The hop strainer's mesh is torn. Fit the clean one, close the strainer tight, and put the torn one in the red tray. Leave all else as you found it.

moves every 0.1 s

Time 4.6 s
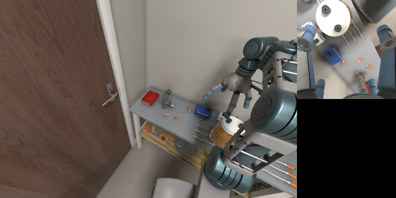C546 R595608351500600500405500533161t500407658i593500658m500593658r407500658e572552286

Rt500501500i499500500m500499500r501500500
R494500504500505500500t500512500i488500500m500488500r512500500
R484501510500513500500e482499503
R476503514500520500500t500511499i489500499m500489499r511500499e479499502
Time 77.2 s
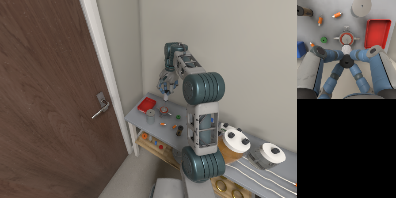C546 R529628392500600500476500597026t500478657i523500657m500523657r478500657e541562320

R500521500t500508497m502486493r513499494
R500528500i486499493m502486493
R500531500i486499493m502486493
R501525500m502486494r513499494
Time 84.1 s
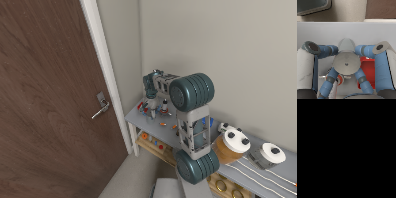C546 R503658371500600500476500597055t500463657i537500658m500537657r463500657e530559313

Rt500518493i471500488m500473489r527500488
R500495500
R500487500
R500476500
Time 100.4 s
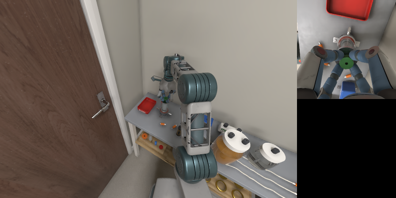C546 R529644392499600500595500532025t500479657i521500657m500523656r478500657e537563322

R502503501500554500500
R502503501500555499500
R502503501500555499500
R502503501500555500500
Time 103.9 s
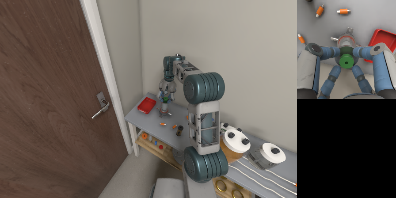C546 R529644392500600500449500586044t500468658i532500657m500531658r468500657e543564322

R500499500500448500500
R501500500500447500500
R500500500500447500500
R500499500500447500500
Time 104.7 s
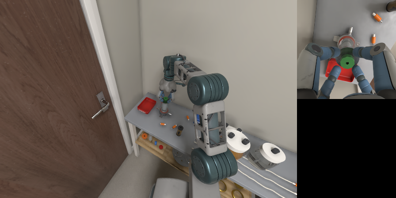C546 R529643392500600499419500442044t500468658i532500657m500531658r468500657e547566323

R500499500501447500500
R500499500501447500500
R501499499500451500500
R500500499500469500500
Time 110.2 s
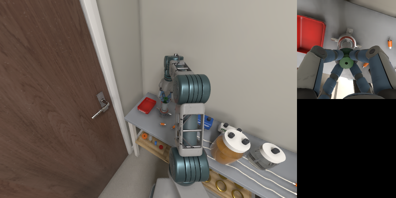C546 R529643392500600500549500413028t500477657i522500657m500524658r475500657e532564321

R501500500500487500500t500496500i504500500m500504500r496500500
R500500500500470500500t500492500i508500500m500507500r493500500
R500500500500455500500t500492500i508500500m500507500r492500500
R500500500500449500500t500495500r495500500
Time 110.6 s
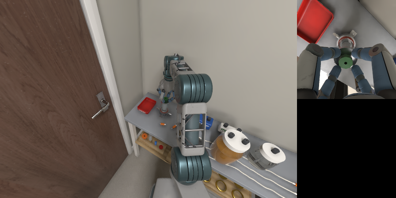C546 R529643392500600500585500447043t500469657i530500657m500531658r468500657e534564321

R500500500500447500500m500502499r499500500
R500500500500447500500
R500500500500447500500
R500500500500447500500r501500500
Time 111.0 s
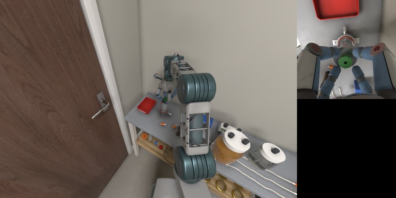C546 R529643392500600500597500523044t500468657i531500657m500532657r468500657e536563322

R500500500500447500500
R500499500500447500500
R500499500500447500500
R500500500500447500500
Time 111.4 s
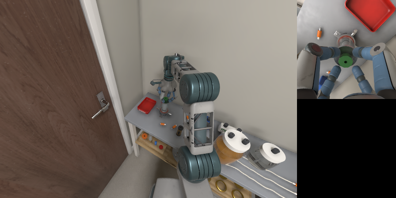C546 R529643392500600500553500585044t500468657i531500657m500532657r468500657e539563322

R500500500500447500500
R500500500500447500500
R500500500500447500500
R500500500500447500500
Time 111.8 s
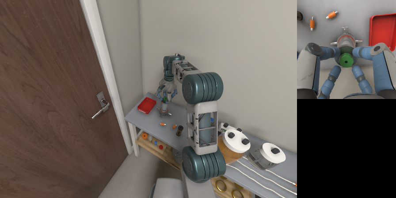C546 R529643392500600500477500597044t500468657i531500657m500532657r468500657e541563322

R500500500500447500500
R501500500500447500500
R501500499499447500500
R500500499499447500500
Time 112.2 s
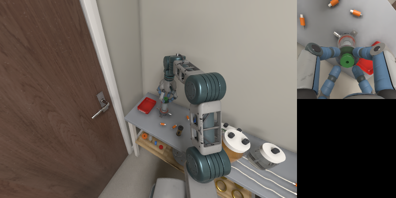C546 R529643392500600500415500552044t500468657i531500657m500532657r468500657e544564323

R500500500500447500500
R500500500501447500500
R500500500500448500500
R500500500500448500500
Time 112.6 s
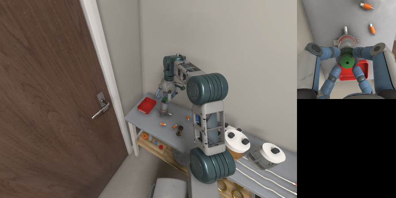C546 R529643392500600500401500486044t500468657i531500657m500532657r468500657e546565323

R500500500500447500500
R500499500500447500500
R500500500500447500500
R500500500500447500500
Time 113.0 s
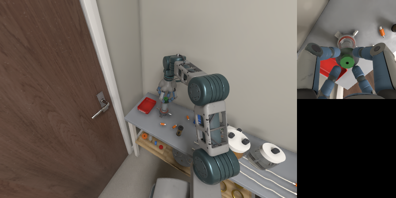C546 R529643392500600500440500420044t500468657i531500657m500532657r468500657e548566323

R501500500500451500500
R500500500500469500500
R500500500500488500500
hold
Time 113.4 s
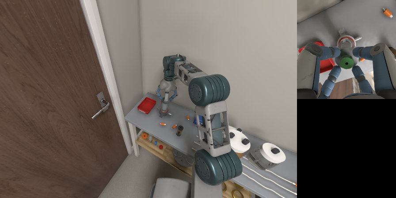C546 R529643392500600500484500401044t500468657i531500657m500532657r468500657e549567324

hold
Rt500504500i496500500m500496500r504500500
hold
Rt500504500r504500500
Rt500504500i496500500m500496500r504500500
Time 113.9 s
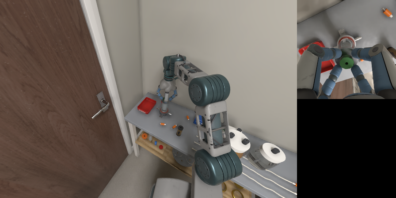C546 R529643392500600500483500401037t500473657i528500657m500528657r472500657e549567324

Rt500504500i496500500m500496500r504500500
Rt500504500r504500500
Rt500504500i496500500m500499500r504500500
Rt500504500i496500500m500501500r499500500
Rt500499500r499500500
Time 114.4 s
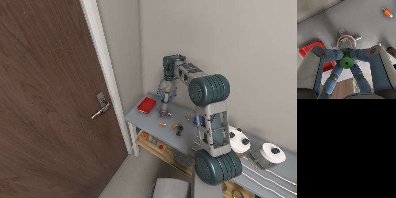C546 R529643392500600500483500401030t500477657i524500657m500526657r475500658e549567324

Rt500504498i494500497m500491497r509500496
Rt500509495i487500493m500484493r516500493
Rt500506497i491500495m500489496r512500495
R500499500500504500500t500507497i489500495m500488495r513500495
R500499500501522500500t500508497i487500494m500486494r515500494
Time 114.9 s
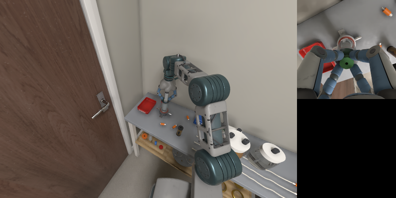C546 R529643392500600500477500403027t500479656i522500656m500525657r476500657e548567324

R500499500501542500500i486500494m500485494r516500493
R500499500500552500500t500509496i485500493m500484493r517500492
R500500500500554500500t500511495i483500492m500482492r519500491
R500499500500555500500t500512494i481500490m500479490r521500489
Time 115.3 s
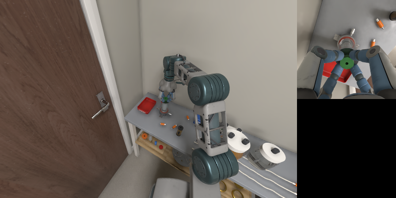C546 R529644392500600500417500445026t500479656i522500656m500525657r477500657e547566323

R499499501500555500500i480500489m500478489r522500489
R499500501500554500500t500512494
R499499501501554500500
R500499502500554500500
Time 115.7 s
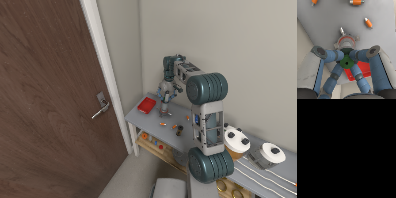C546 R529644391500600500402500522026t500479656i522500656m500524657r477500657e545564323

R500499502500554500500
R500499502500554500500
R500499502501554500500
R500499502501555500500
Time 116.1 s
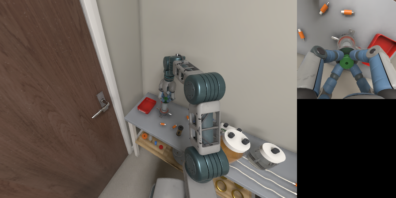C546 R529644391500600500447500585026t500479656i522500656m500524657r477500657e543564322

R501499502500555500500
R501499503500554500500m501479489r521500489
R501499503500554500500m501479489
R501499502501555500500m501480490
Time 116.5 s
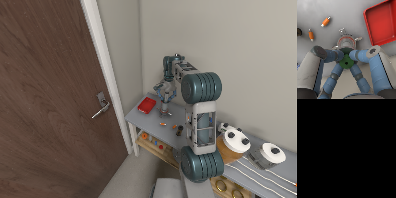C546 R529644391500600499525501597026t500479656i522500656m500524656r477500657e540563322

R502499502501555500500m502480490
R502499502500554500500m502480490
R502499502500554500500m502480490
R502499502500555500500m502480490
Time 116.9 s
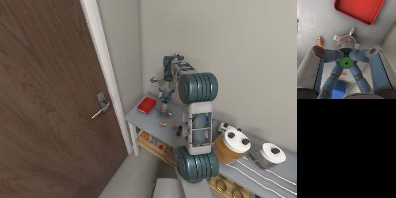C546 R529644392500600499587500550026t500479656i522500656m500524657r477500657e538563322

R502499501501555500500i480499490m502480490
R502499501501554500500i480499490m502479490r522499489
R502499501500554500500i480499490m502479490r522499489
R502499501500555500500i480499490m502479490r522499489
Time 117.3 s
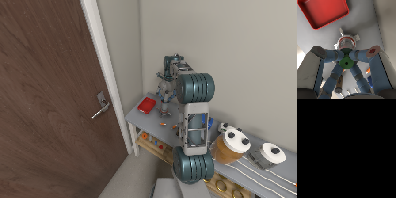C546 R529644392500600500596500472026t500479656i522500656m500524657r477500657e535563322

R502499500500555499500i480499490m502479489
R502499500500554500500i481499490m502479489r522499488
R502499500500551500500i480499490m502479489r522499488
R501499500500532500500i481499490m502479489r522499488
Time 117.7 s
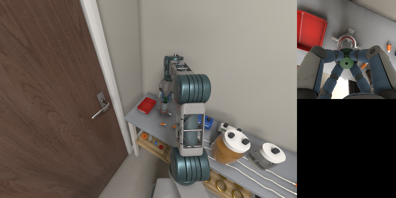C546 R529644392500600500551500414026t500479656i522500656m500524657r477500657e533564321

R501499500500512500500i481499490m502479489r522499488
Rt500510495i484499492m503482491r519499490
Rt500509496i486499493m503484492r517499492
Rt500507497i489499495m502487494r514499494
Rt500502499i496500498m501495498r505500498
R501499499500498500500t500499500i501500500m500501500r499500500
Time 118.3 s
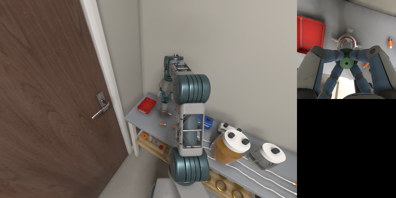C546 R529644392500600500547500412027t500479656i522500656m500525657r476500657e533564321

R501500499500494500500t500497500i503500500m500503500r497500500
R501500500500487500500t500495500i505500500m500505500r496500500
R500500500500471500500t500492500i508500500m500507500r494500499
R500500500500456500500t500493500m500504500r494500499
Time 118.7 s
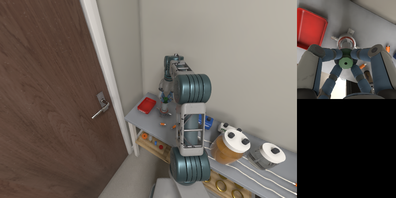C546 R529644392500600500566500425037t500473657i527500657m500529657r472500658e533564322

R500500499500448500500t500496501i504500501r496500500
R500500499500447500500
R500500500501447500500r500500501
R500499501501447500500r501500500
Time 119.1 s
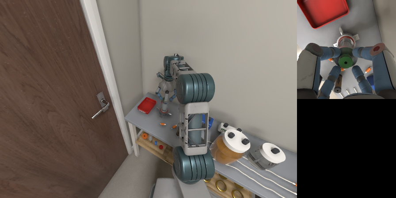C546 R529644392500600500600500493043t500469658i531500657m500531657r468500657e536563321

R500499500500447500500
R500500500499447500500
R500500500500447500500
R500500500500447500500
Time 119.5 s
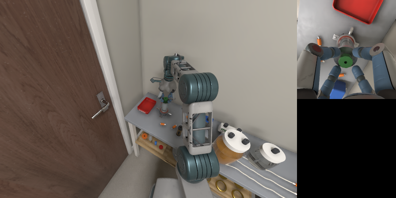C546 R529644392500600500575500566043t500469658i531500658m500531657r468500657e538563322

R500500500500447500500
R500500500500447500500
R501500500500447500500
R501500500500447500500
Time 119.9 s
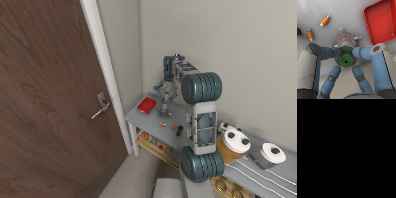C546 R529644392500600500506500600043t500469658i531500658m500531657r468500657e541563322

R500500500500447500500
R500500500500447500500
R500499500500447500500
R500500500500447500500
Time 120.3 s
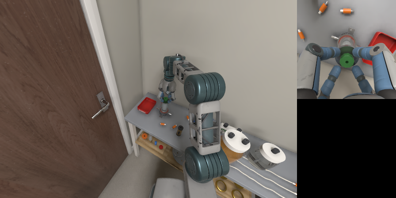C546 R529643392500600500434500575043t500469658i531500658m500531657r468500657e543564322

R500500500500447500500
R500500500500447500500
R500500500500446500500
R500500500500446499500
